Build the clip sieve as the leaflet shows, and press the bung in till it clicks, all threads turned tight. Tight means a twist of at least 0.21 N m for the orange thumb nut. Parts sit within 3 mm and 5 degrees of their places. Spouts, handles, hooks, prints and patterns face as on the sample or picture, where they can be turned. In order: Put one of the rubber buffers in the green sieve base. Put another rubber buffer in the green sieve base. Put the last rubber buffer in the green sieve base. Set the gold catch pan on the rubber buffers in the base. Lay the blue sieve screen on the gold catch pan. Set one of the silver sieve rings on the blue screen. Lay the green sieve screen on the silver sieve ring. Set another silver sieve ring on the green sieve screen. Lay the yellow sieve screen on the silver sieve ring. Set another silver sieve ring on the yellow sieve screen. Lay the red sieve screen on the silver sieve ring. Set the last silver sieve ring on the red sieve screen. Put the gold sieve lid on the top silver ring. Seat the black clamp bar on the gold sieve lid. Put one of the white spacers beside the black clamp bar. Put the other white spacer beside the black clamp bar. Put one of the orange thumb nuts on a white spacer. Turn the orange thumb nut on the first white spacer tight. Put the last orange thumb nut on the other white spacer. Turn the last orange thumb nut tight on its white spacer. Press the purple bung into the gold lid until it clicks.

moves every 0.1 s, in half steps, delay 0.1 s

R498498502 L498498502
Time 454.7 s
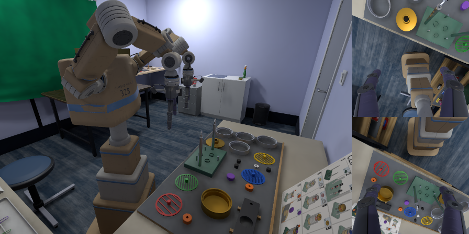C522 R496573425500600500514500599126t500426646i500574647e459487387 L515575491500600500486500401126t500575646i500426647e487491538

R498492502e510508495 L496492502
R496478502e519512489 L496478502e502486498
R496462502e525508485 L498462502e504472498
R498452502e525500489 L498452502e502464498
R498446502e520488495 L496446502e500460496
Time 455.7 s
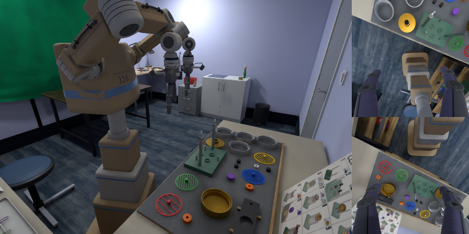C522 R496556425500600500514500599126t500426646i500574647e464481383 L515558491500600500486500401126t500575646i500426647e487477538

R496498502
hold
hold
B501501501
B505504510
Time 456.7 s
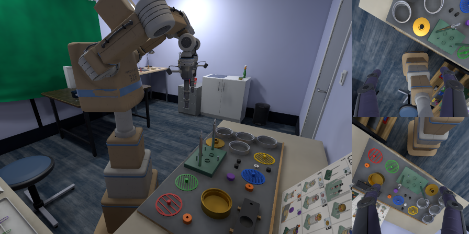C522 R514557445500600500499500600126t500426646i500574647e485480397 L524558514500600500501500400126t500575646i500426647e490477553

B529527563
B525523554
B519518542
B512511528
B506505513
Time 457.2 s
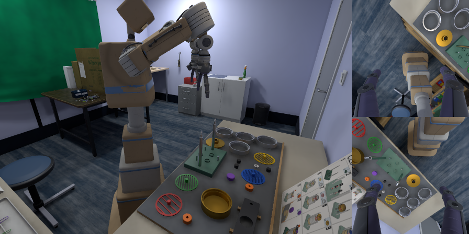C522 R534556478500600500479500598126t500426646i500574647e517480425 L530558547500600500521500402126t500575646i500426647e488477580

B506503511
B513505522
B522508537
B529511550
B533514558
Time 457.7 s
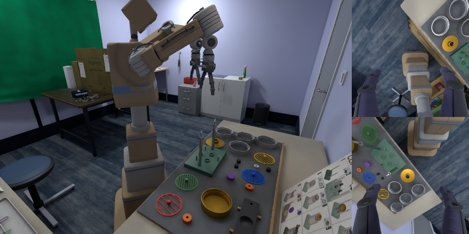C522 R545556495500600500468500595126t500426646i500574647e535480444 L533558563500600500532500405126t500575646i500426647e487477592

B535515562
B534514561
B531513557
B527511548
B520508536
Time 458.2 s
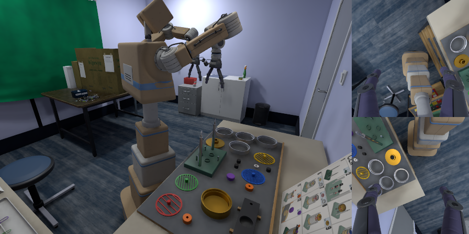C522 R559556528500600500450500586126t500426646i500574647e558480472 L534558592500600500550500414126t500575646i500426647e483477610

B512505520
hold
hold
hold
hold
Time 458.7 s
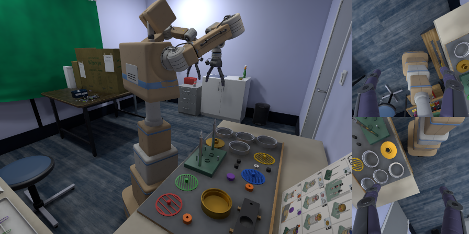C522 R561556537500600500445500584126t500426646i500574647e565480484 L533558599500600500555500416126t500575646i500426647e481477617

hold
hold
hold
hold
hold
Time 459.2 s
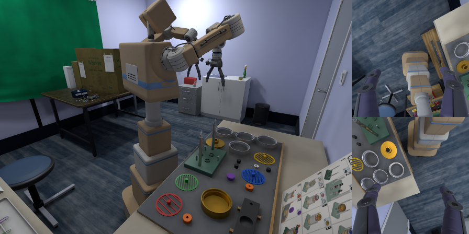C522 R562556537500600500445500584126t500426646i500574647e565480484 L533558600500600500555500416126t500575646i500426647e481477617

hold
R505514482t500510500i500490500e503500484 L496498502
R516532461t500512500i500488500e504496464
R523544441t500511500i500489500e503498448 L494498502e498494496
R528556428t500508499i500490499e509510439 L492498504e494492496
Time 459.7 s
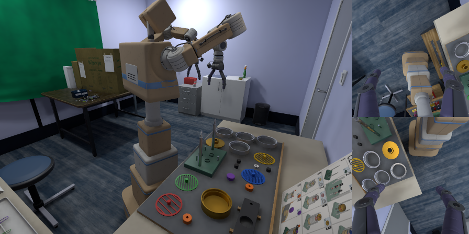C522 R564561531500600500445500584111t500436646i500563647e565480480 L533558600500600500555500416126t500575646i500426647e481477617

R530562422t500506500i500489500e517530437 L492496506e496496500
R534566420500502500500t500505500i500489500e521544435 L493498510
R534568422t500506500i500488500e517548437 L493498510
R532568424t500507500i500489500e513554439 L491498513
R532566422t500508500i500489500e509560437 L491498513
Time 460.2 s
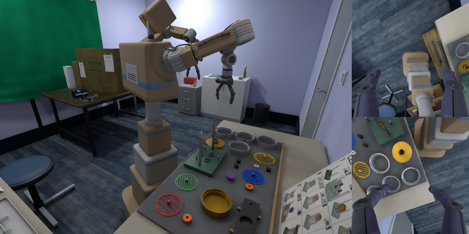C522 R574580510499600500446499584084t500446646i500547647e569488462 L532558602500600500555500416126t500575646i500426647e479475618

R532566420t500508500i500488500e501552440 L491498515
R534564420500502498500t500508500i500488500 L489498515
R534564420t500508500i500488500 L487498515
R534562420t500508500i500489500e489558446 L489498515
R534560420t500511500i500494500e485560447 L491498517
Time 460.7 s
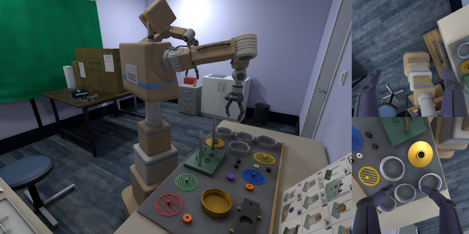C522 R584599488499600501446499584054t500459646i500530647e568502444 L530558606500600500555500416126t500575646i500426647e477475621

R535554414t500512500i500496500e479550449 L489498517
R535546408500502498500t500512500e477540453 L487498517
R535534406t500508498i500485496e476532461 L489496515
R537530404t500504500i500499500 L489498515
R537530404 L489500515
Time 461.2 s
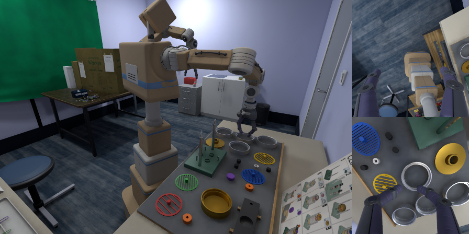C522 R594613463499600501447499585027t500475645i500519645e562515431 L528558610500600500555500416126t500575646i500426647e475474624

R537526406 L491496515
R537528406 L491498513
R537530406498502498500 L491498513
R537530406 L491498513
R534526418 L493498510
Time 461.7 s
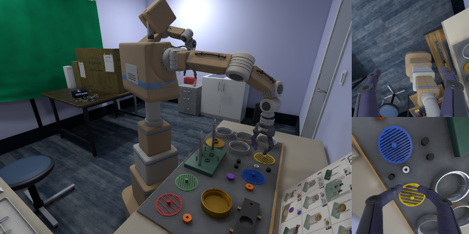C522 R606623434499600500448499585031t500475646i500524647e561521429 L526558614500600500555500416126t500575646i500426647e473474627

R526524433 L492498508
R518520455 L492498506
R507516478 L492498504
R500512494 L494498504
R496504500
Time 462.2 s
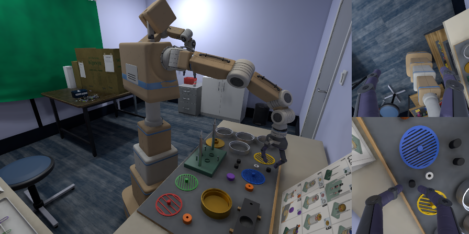C522 R611629423499600500448499585032t500475646i500524647e564527435 L526558615500600500555500416126t500575646i500426647e472474628

R496498502
hold
hold
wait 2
R494494502 L494498500
R492492502 L492496500
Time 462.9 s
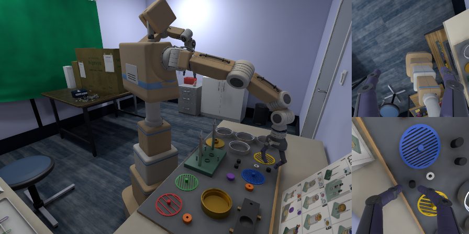C522 R611629423500600500448500585032t500475646i500524647e565528436 L526558615500600500555500416126t500575646i500426647e472474628

R492492502
hold
hold
R498506506
R503518512
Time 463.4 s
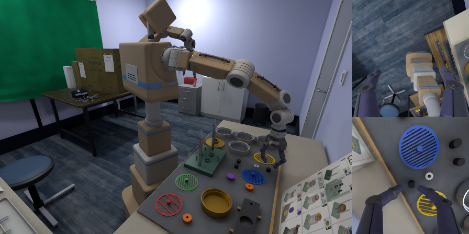C522 R611629423500600500448500585032t500475646i500524647e564527435 L525558615500600500555500416126t500575646i500426647e472474628

R503526512500500498500
R499528510
R496524504
R496518500
hold
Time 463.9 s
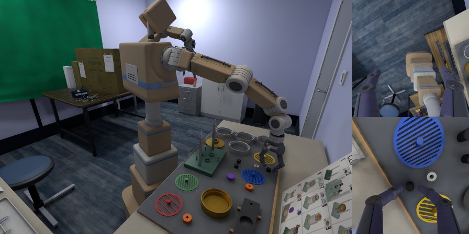C522 R612637425500600500448500585032t500475646i500524647e565533439 L525558615500600500555500416126t500575646i500426647e472474628

R496498502
hold
hold
Rt500506500i500494500
hold
Rt500506500i500494500
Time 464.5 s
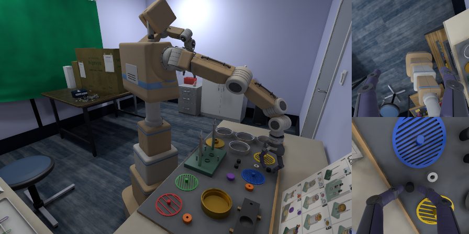C522 R612638425500600500448500585023t500480646i500520647e565535440 L525558615500600500555500416126t500575646i500426647e472474628

Rt500506500i500494500
Rt500506500i500494500
Rt500501499i500498499
Rt500505497i500491496
Rt500510495i500484493
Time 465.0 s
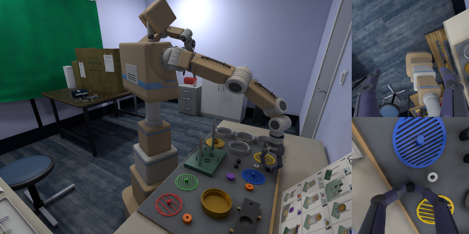C522 R612638425500600500448500585016t500483646i500516647e565535440 L525558615500600500555500416126t500575646i500426647e472474628

R496494500t500514494i500480491
R492482500t500513495i500481492
R486466501
R468454504
R446446505500502500500
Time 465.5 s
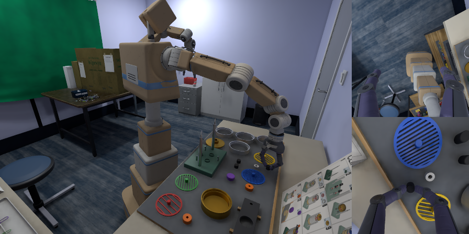C522 R610633425501600500448500585014t500485645i500515646e565531437 L525558615500600500555500416126t500575646i500426647e472474628

R424450506
R408458507500504502500
R398468509500506502500
R400474509502506502500
R408478509502504502500
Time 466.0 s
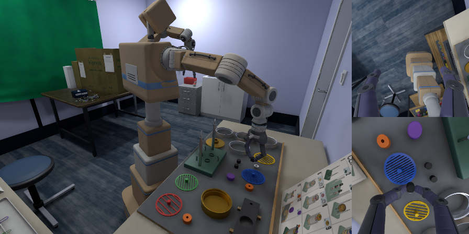C522 R588623427501600499451501587014t500485645i500515646e548520416 L525558615500600500555500416126t500575646i500426647e472474628

R420482508
R436488505
R456492504500502502500
R478494503
hold
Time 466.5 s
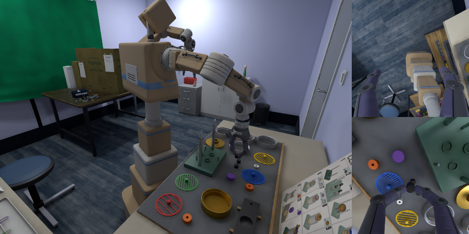C522 R572620428500600499453501588014t500485645i500515646e534519406 L525558615500600500555500416126t500575646i500426647e472474628

hold
hold
hold
R496498498
hold
R498498500
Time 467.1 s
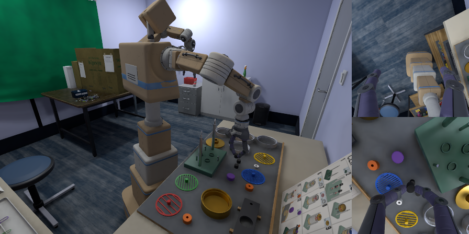C522 R571620428500600500453500588014t500485645i500515646e533519406 L525558615500600500555500416126t500575646i500426647e472474628

hold
hold
hold
B497500503
B487502513
B474503526
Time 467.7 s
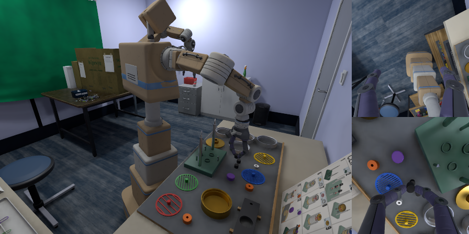C522 R572620428499600500453500588014t500485645i500515646e533519406 L524558616500600500555500417126t500575646i500426647e471474628

B461503538
B450504549
B443505556
B440505559
B441504558
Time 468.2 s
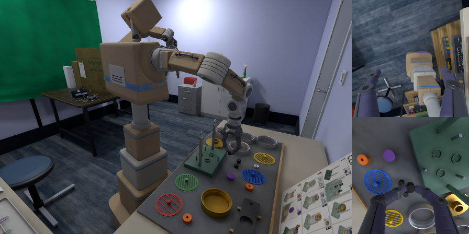C522 R564620437500600500437500577014t500485645i500515646e531519408 L481558611500600500570500429126t500575646i500426647e427474613

B444504555
B454504546
B463503537
B477502523
B490501510
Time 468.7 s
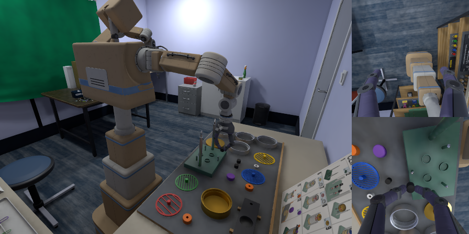C522 R558620442500600500426500567014t500485645i500515646e530519410 L449558602500600500580500440126t500575646i500426647e398475596

hold
hold
hold
hold
hold
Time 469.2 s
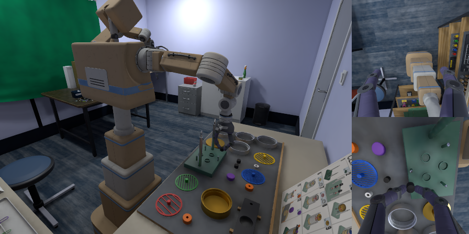C522 R558620443500600499425500566014t500485645i500515646e530519409 L448558602500600500581500441126t500575646i500426647e394474594

hold
hold
hold
R480492509500502500500
R463486518500504500500
